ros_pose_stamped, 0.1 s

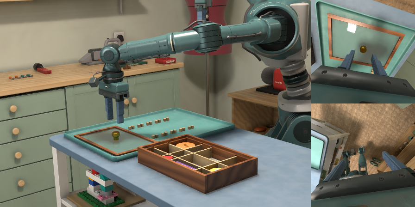R 355 -217 322, 0 0 -100, 0 -100 0, 110. L 541 505 84, 0 0 -100, 78 -63 0, 50. Base. Camera 55 1935 495, 23 -94 -24, -97 -23 -3
right_pose: {position: {x: 0.3555, y: -0.2170, z: 0.3218}, orientation: {x: -1.000, y: 0.000, z: 0.000, w: 0.000}}
right_gripper: {position: 0.1100}
left_pose: {position: {x: 0.5407, y: 0.5052, z: 0.0837}, orientation: {x: -0.902, y: -0.431, z: 0.000, w: 0.000}}
left_gripper: {position: 0.0503}
base: {forward: 0.0000, left: 0.0000, turn_left: 0.000}

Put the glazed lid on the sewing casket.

right_pose: {position: {x: 0.3555, y: -0.2169, z: 0.3218}, orientation: {x: -1.000, y: 0.000, z: 0.000, w: 0.000}}
left_pose: {position: {x: 0.5412, y: 0.5059, z: 0.0596}, orientation: {x: -0.902, y: -0.431, z: 0.000, w: -0.003}}
